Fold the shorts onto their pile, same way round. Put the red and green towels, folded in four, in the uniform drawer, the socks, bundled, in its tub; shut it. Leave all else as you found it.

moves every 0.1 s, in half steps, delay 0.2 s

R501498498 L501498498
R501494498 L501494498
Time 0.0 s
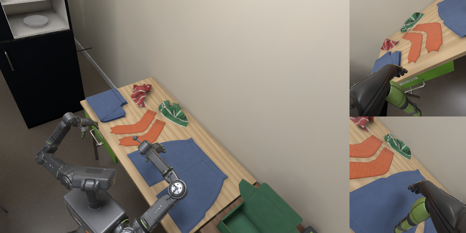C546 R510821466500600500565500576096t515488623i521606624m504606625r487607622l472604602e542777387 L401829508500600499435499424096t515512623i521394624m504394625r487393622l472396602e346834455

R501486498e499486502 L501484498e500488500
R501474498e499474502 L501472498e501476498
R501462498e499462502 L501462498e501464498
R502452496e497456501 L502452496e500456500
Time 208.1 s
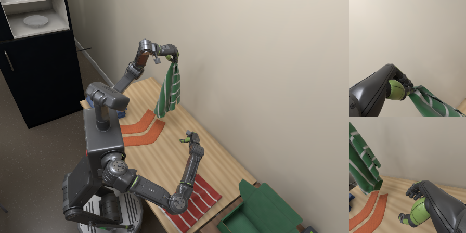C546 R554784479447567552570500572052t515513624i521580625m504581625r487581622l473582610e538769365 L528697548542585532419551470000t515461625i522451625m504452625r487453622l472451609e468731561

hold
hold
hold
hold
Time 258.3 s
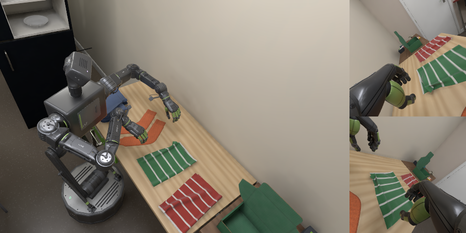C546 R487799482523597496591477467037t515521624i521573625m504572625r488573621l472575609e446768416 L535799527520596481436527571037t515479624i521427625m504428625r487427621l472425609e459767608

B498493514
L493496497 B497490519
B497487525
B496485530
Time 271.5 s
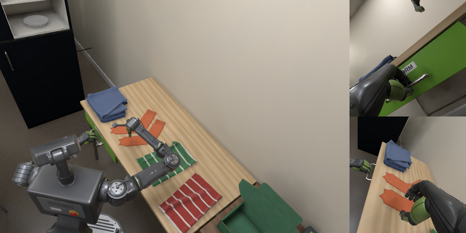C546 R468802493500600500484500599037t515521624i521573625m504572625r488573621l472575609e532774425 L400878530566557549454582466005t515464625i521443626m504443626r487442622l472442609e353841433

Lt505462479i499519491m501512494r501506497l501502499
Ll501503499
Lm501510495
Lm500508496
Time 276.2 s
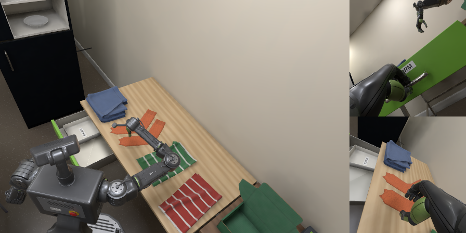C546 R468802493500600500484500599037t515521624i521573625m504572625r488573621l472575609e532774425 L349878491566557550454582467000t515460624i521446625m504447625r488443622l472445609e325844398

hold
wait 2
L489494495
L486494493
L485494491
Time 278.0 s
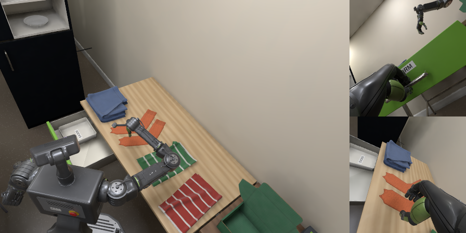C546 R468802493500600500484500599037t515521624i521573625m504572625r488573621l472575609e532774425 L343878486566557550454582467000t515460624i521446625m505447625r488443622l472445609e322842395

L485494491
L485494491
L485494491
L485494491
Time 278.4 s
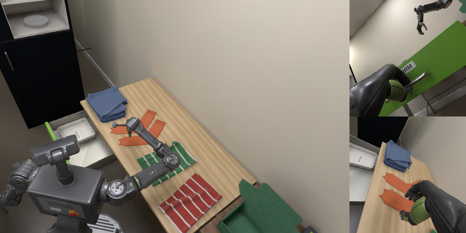C546 R468802493500600500484500599037t515521624i521573625m504572625r488573621l472575609e532774425 L341878485566557550454582467000t515460624i521446625m505447625r488443622l472445609e321842394

L485494491
L485494491
L485494491
L485494491
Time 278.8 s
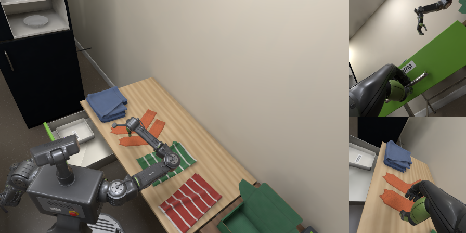C546 R468802493500600500484500599037t515521624i521573625m504572625r488573621l472575609e532774425 L339878483566557550454582467000t515460624i521446625m505447625r488443622l472445609e321841393

L486494491
L486494491
L485494491
L485494491
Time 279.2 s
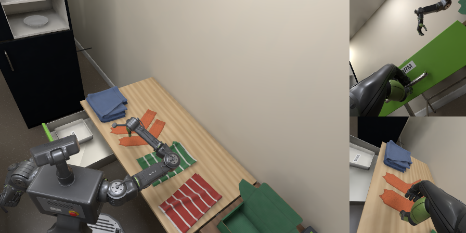C546 R468802493500600500484500599037t515521624i521573625m504572625r488573621l472575609e532774425 L337878482566557550454582467000t515460624i521446625m505447625r488443622l472445609e320841392

L485494491
L485494491
L485494491
L481494489
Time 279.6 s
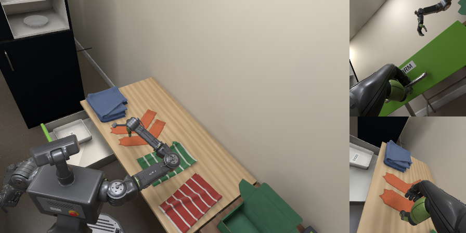C546 R468802493500600500484500599037t515521624i521573625m504572625r488573621l472575609e532774425 L335878480566557550454582467000t515460624i521446625m505447625r488443622l472445609e319841392

L501498498500500500500
hold
hold
hold
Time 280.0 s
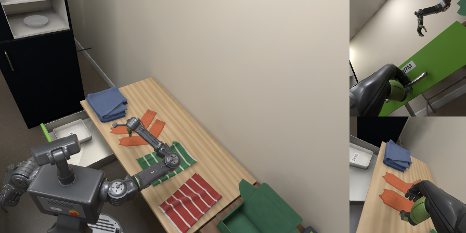C546 R468802493500600500484500599037t515521624i521573625m504572625r488573621l472575609e532774425 L335878480566557550453582468000t515459624i521446625m505447625r488443622l472445609e319841392

hold
L501498498500500500500
hold
hold
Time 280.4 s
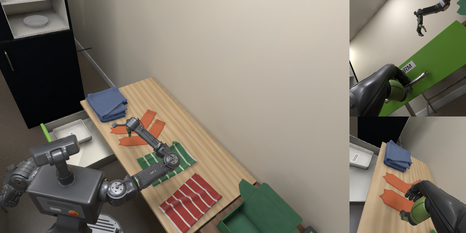C546 R468802493500600500484500599037t515521624i521573625m504572625r488573621l472575609e532774425 L335878480566557550453582468000t515459624i521446625m505447625r488443622l472445609e319841392

hold
Lt503476489i499512495m500505497r500503499l501501500
Lt501494498i500503499m500501499r500501500l500501500
Lt500502500i500499500m500498500r500498500l500498500
Lt500503500i500497500m500497500r500496500l500497500
Lt500506500i500494500m500493500r500493500l500491500
Lt500516500i500484500m500487500r500491500l501483500
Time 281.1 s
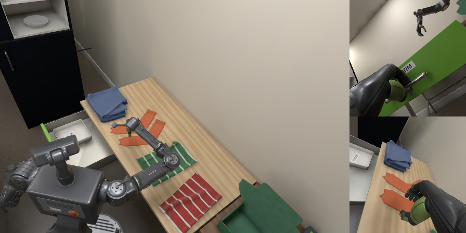C546 R468802493500600500484500599037t515521624i521573625m504572625r488573621l472575609e532774425 L335878480565556551453583468001t515461624i521445625m504446625r487443622l472445609e320841392

Lt500514500i500487500m500487500r500490500l500486500
Li500492500l501491500
Lt500503500
hold
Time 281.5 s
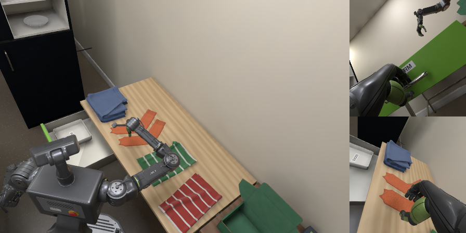C546 R468802493500600500484500599037t515521624i521573625m504572625r488573621l472575609e532774425 L335879480566556550454582468026t515474624i521432625m504434625r487433622l472430609e320841392

hold
hold
L485488489498500499500
L467478476
L453466463
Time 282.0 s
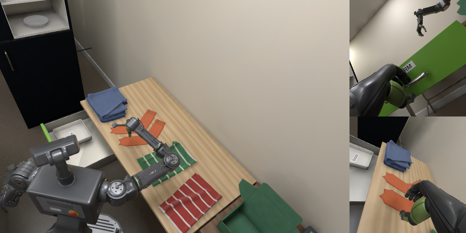C546 R468802493500600500484500599037t515521624i521573625m504572625r488573621l472575609e532774425 L335878480566557550454582468031t515477624i521430625m504430625r487430622l473427609e320841392

L449452458499500502500
R502498496 L467436471494498508500
R502498496 L492422489487494514500e466464440
L510412498483490517500e463456438
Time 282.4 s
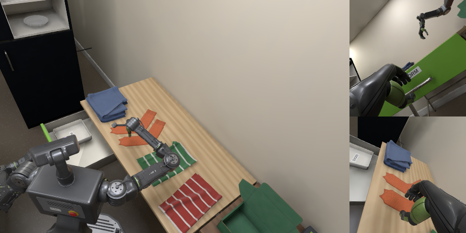C546 R468802493500600500484500599037t515521624i521573625m504572625r488573621l472575609e532774425 L324870473565558549453581466031t515477624i521430625m504430625r487430622l473427609e315837386

L517406501482490520500
L522406501482490520500
L523408502482490520500
R500498500 L528416506480490519500
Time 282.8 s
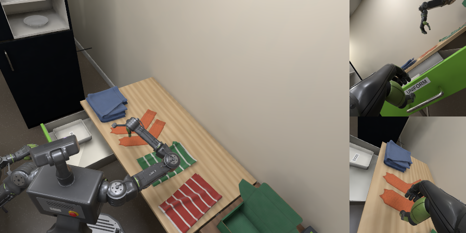C546 R468802493500600500484500599037t515521624i521573625m504572625r488573621l472575609e532774425 L326851472552573544445568452031t515477624i521430625m504430625r487430622l473427609e306827373

R497500501 L537424511481490517500e444416502
R494502504 L552430522482490516500e444416525
R489506508 L563436530482490516500e452430550
R488508512 L572444536484490515500e461444570
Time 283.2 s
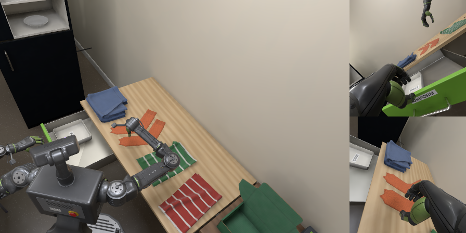C546 R467802493500600500484500599037t515521624i521573625m504572625r488573621l472575609e532774425 L332835474537586535440551438031t515477624i521430625m504430625r487430622l473427609e295811370

R486508511 L574448539485490513500e465444588
R485508508 L576454540485490513500
R485508508 L579460539485490513500
R484506510 L581464538485490513500
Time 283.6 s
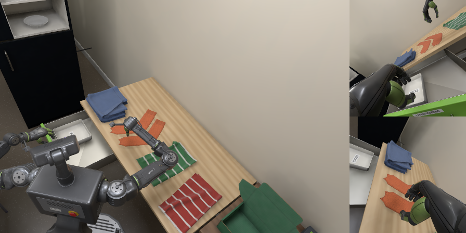C546 R464804496500600500484500599037t515521624i521573625m504572625r488573621l472575609e529775428 L347823482524593526439536429031t515477624i521430625m504430625r487430622l473427609e285796385

R484506510 L581466538483490512500
R488506507 L583472539485490508500
R490506506501498503500 L585474536489492506500e558390611
R490504506500498504500 L588476530490494502500
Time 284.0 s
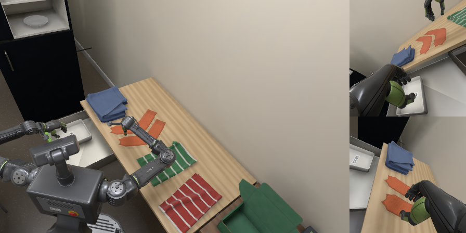C546 R460806498500600500484500599037t515521624i521573625m504572625r488573621l472575609e526776431 L363816491513598515442520421031t515477624i521430625m504430625r487430622l473427609e284769413

R488504507500498504500 L588478530490494502500
R489504506500498504500 L588480530490492502500
R489504506 L588482528490492502500
R489504506501498503500 L587486526492494503500
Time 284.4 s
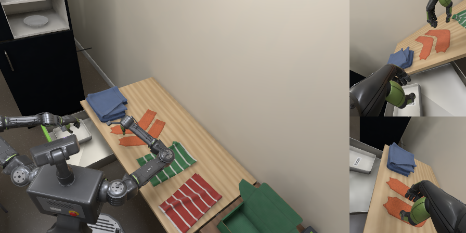C546 R457807500497600499483500598037t515521624i521573625m504572625r488573621l472575609e525777433 L382812499509599508445512417031t515477624i521430625m504430625r487430622l473427609e298748435

R490504506500496504500 L587488526493494501500
R491502505 L587488526491494500500e588482552
R489502504499498502500 L586490523490496502500e583494548
R492502503 L569494517495496502500e559520543
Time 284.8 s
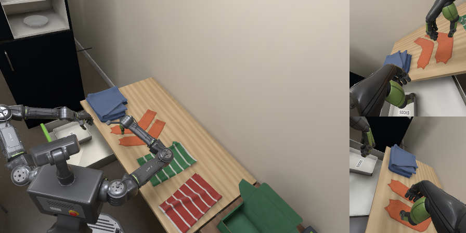C546 R455808502495600499481500598037t515521624i521573625m504572625r488573621l472575609e523778434 L402810505508600501450504414031t515477624i521430625m504430625r487430622l473427609e318738450

R495500502501500503500 L550496512497496501500e528552540
R496498500501500503500 L522498506e508548526
L504498502
hold
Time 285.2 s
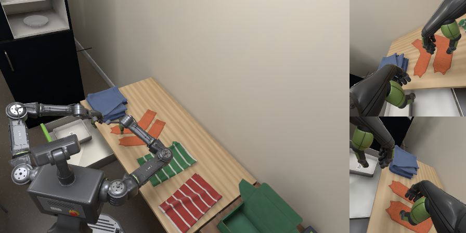C546 R454809503493600499480500598037t515521624i521573625m504572625r488573621l472575609e522779435 L416809509506600496452499412031t515477624i521430625m504430625r487430622l473427609e331742459

hold
hold
hold
L499498497 B499498498
B497491490
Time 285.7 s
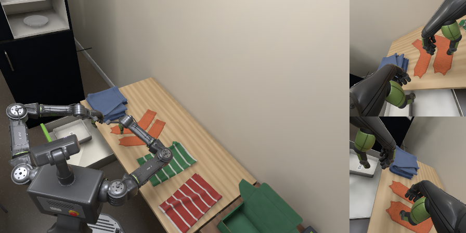C546 R453809503493600499480500598037t515521624i521573625m504572625r488573621l472575609e522779435 L415809509506600496452500412031t515477624i521430625m504430625r487430622l473427609e331744460

B493481478
B489471465
B485462455
B482455446
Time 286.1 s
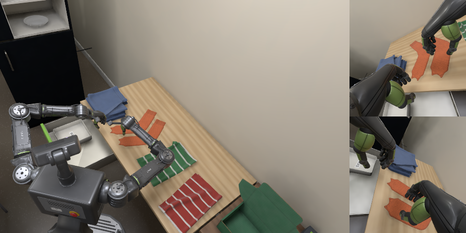C546 R460809500494600499483500599037t515521624i521573625m504572625r488573621l472575609e528779430 L422809508507600496450500414031t515477624i521430625m504430625r487430622l473427609e337744461

B479449439
B477444433
B475441429
B474440427
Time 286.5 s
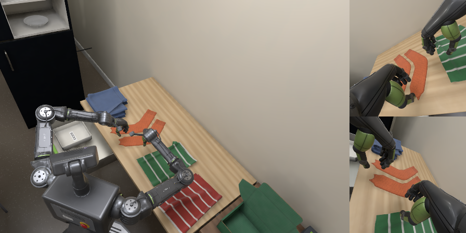C546 R499809479493600500499500600037t515521624i521573625m504572625r488573621l472575609e553779399 L462809493506600495436500423031t515477624i521430625m504430625r487430622l473427609e370744461

L500496496500500500500 B474440427
B475442430
R496498498 B477445434
B480450440
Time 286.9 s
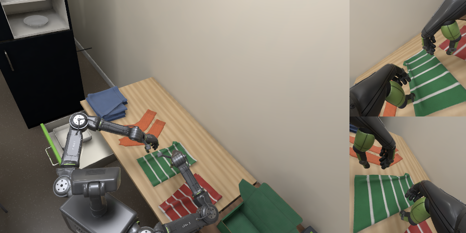C546 R543809442493600502521500598037t515521624i521573625m504572625r488573621l472575609e579779352 L511809463504600494421499439031t515477624i521430625m504430625r487430622l473427609e413744452

B482456447
B485464457
L494500504 B490473467
B494482478
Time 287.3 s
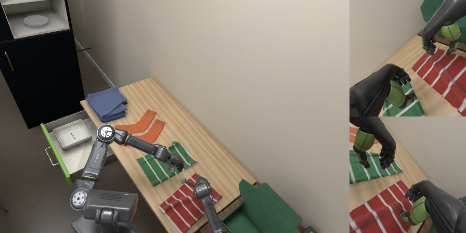C546 R574809403493600503539500592037t515521624i521573625m504572625r488573621l472575609e592779309 L546809429503600493411499455031t515477624i521430625m504430625r487430622l473427609e448744438

B497492490
hold
hold
hold
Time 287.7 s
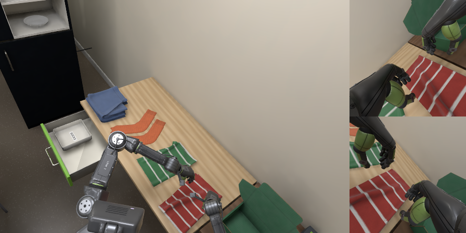C546 R584809387494600504546500589037t515521624i521573625m504572625r488573621l472575609e594779292 L558809415502600493408499461031t515477624i521430625m504430625r487430622l473427609e461745431

hold
hold
hold
hold
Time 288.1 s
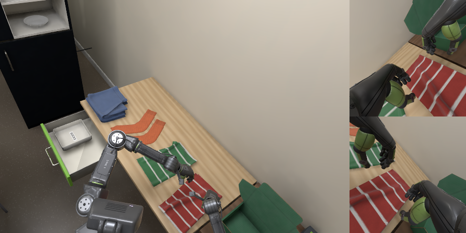C546 R583809388494600503546500589037t515521624i521573625m504572625r488573621l472575609e594779292 L557809417503600493408500461031t515477624i521430625m504430625r487430622l473427609e461745431

hold
hold
L496498500500498500500
L490496506498496499500
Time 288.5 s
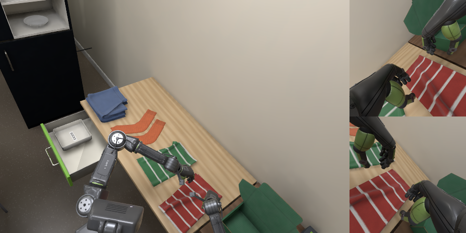C546 R583809387494600503546500589037t515521624i521573625m504572625r488573621l472575609e594779292 L557809416503600493408500461031t515477624i521430625m504430625r487430622l473427609e461744431

L483492512498492499500
L475492519498490499500e478486499
L468492525496486500500e472482498
L462490529492482498500e464484501
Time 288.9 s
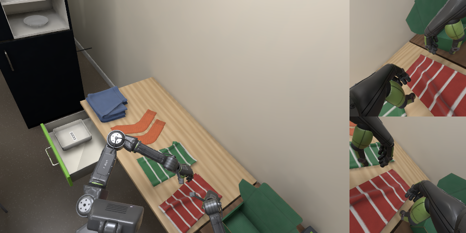C546 R583809387494600503546500589037t515521624i521573625m504572625r488573621l472575609e594779292 L555808418503600492409499458031t515477624i521430625m504430625r487430622l473427609e459744431

L456488532492478498500e458484500
L449486533490476498500e450484499
L442488535486474496500e442484497
L436488534483470494500e436486494
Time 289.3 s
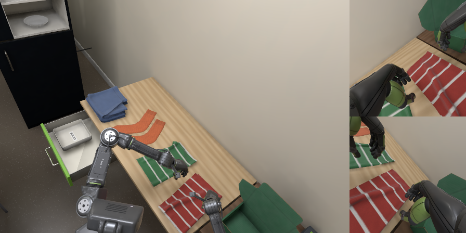C546 R583809388494600504546500589037t515521624i521573625m504572625r488573621l472575609e594779292 L548807424506599488416498446031t515477624i521430625m504430625r487430622l473427609e450740431

L432488532481466493500e431490492
L428490526477464492500e427496490
L427492519473462492500e424500488
L428496512468462489500e420508487
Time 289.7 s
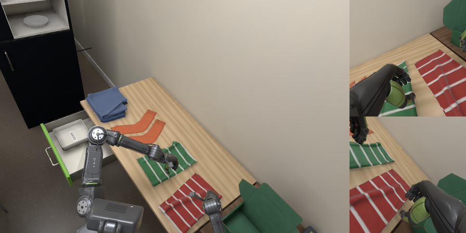C546 R583809388494600503546500589037t515521624i521573625m504572625r488573621l472575609e594779292 L534804431514596478430494429031t515477624i521430625m504430625r487430622l473427609e435737430

L430498503465462486500e416518485
L435500496462462482500e417530483
L444502492460464477500e418542481
L455504492462468473500e422558483
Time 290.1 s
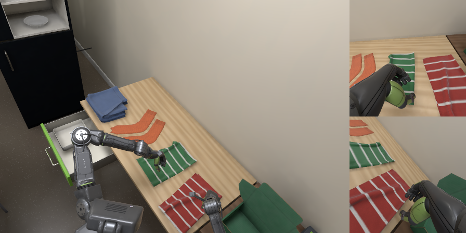C546 R583809388494600503546500589037t515521624i521573625m504572625r488573621l472575609e594779292 L519803434532587462452480414031t515477624i521430625m504430625r487430622l473427609e417740427

L469504496466476469500e430574485
L484506506472482465500e440586487
L497508516483488461500e452598489
L506510525495494460500e469604490
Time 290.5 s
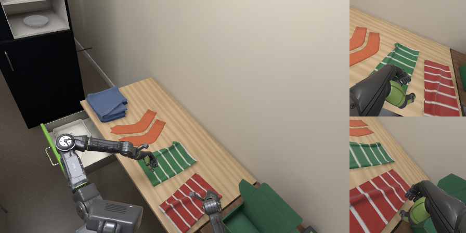C546 R583809388494600503546500589037t515521624i521573625m504572625r488573621l472575609e594779292 L510803432559564451467464413031t515477624i521430625m504430625r487430622l473427609e399753423

Re499500502 L515516525503496461500e484610492
L526522521508498464500
L539528512513504468500e523618498
L554532499516508476500e539606503
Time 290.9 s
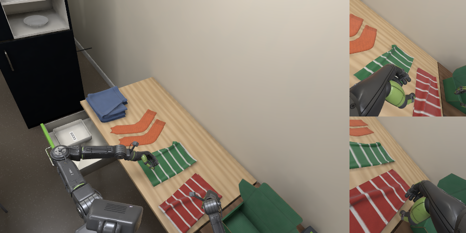C546 R583809388494600503546500589037t515521624i521573625m504572625r488573621l472575609e594779292 L512805437578540451462468413031t515477624i521430625m504430625r487430622l473427609e391776420

L560532484517512488500e551584509
L563528474516514499500e558562514
L563524470517518506500e562544518
L560520466518520513500e565528522
